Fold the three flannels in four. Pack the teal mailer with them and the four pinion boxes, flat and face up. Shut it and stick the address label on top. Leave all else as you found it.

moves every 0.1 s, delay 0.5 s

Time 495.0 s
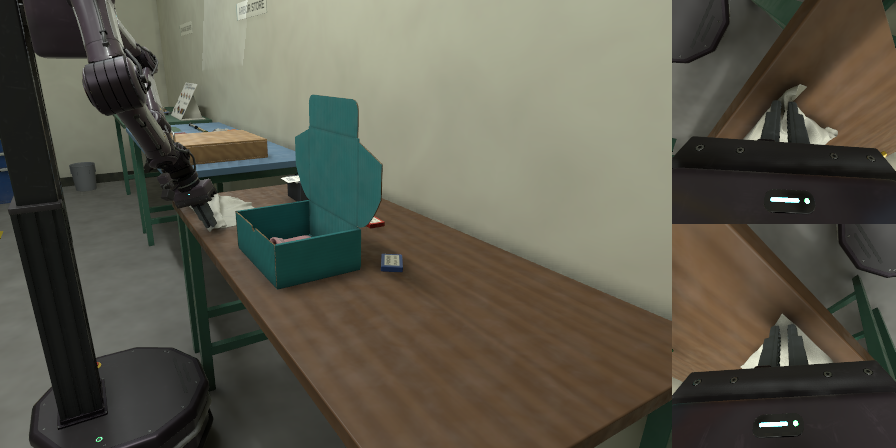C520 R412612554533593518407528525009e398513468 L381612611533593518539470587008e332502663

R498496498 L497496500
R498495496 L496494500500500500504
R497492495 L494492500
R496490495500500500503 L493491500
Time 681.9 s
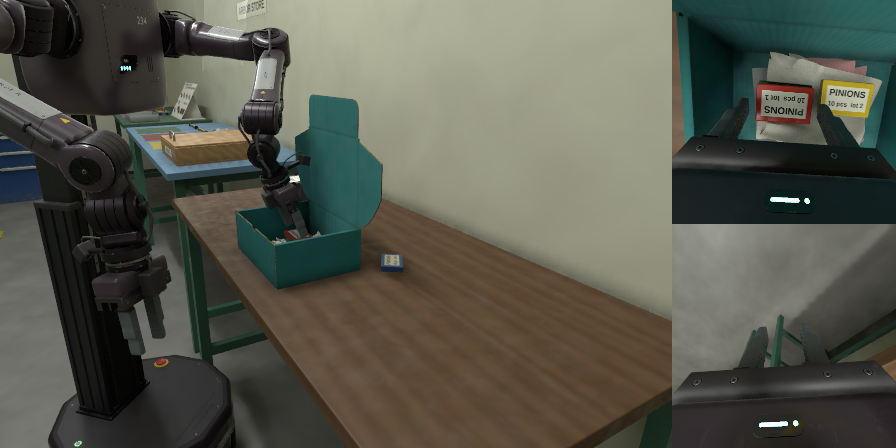C520 R428608401512599491526505596040e359495401 L476601518530594516547500412085e458494567

L484474503498500503500e500475504
L487479503499500503500e499478502
L492489503e499488500
L498496501e499496497
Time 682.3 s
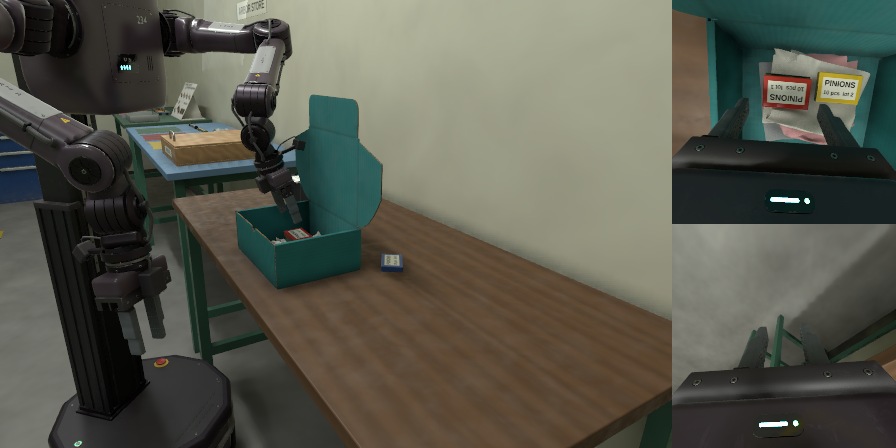C520 R428608401512599491526505596040e359495401 L472591517529595515547500412085e459489569

hold
hold
L492498511499500500495
L484496521499500501500
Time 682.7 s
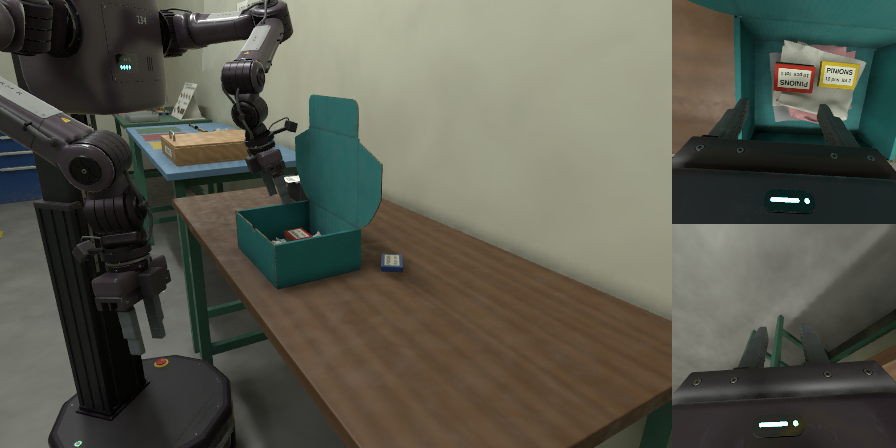C520 R428608401512599491526505596040e360494401 L467582518525596513546500411085e459477571

L479495529
L475495534499500501500
L474496536499500502500
L476497537500499502495
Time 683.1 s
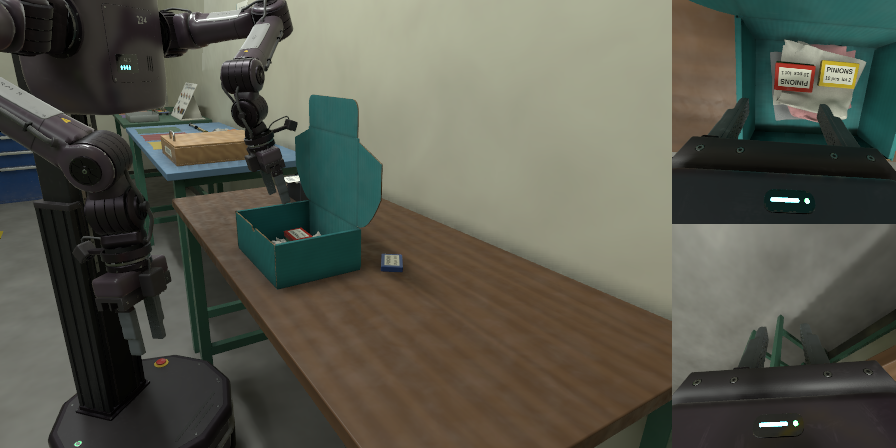C520 R428608401512599491526505596040e360494401 L466581518524596513547500411085e459476570

L479499538500499501500e498496530
L482500540500498501495e496496533
L484501542500497501500e493499535
L486502541500497501495e491501538
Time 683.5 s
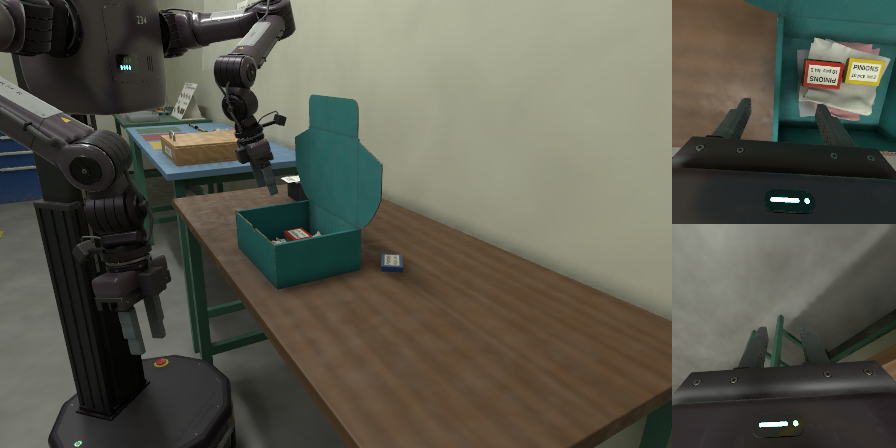C520 R428608401512599491526505596040e359494401 L457579531523597511546499411080e460474581

L489502536500498501500e490501536
L491502528500498501495e491501528
L495501516e495499514
L498500505500500500495e498501505
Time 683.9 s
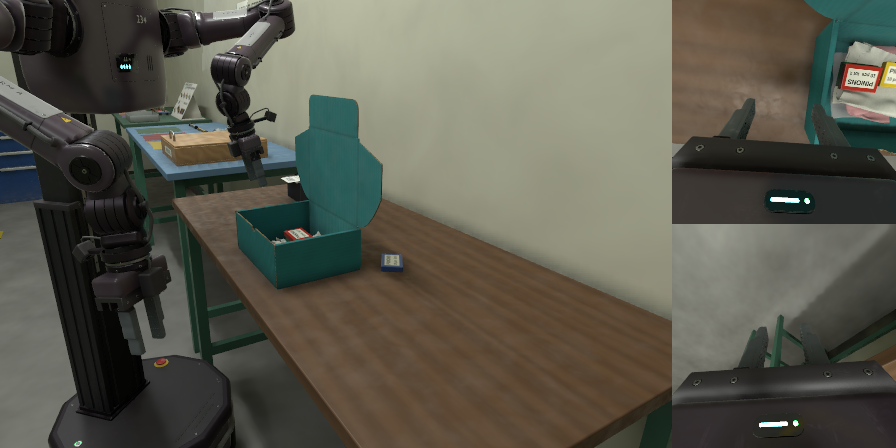C520 R428608401512599491526505596040e360494401 L448578548521597511549500413069e459473595

Le500501500
L499500500500500500495
hold
L499500502500500500495
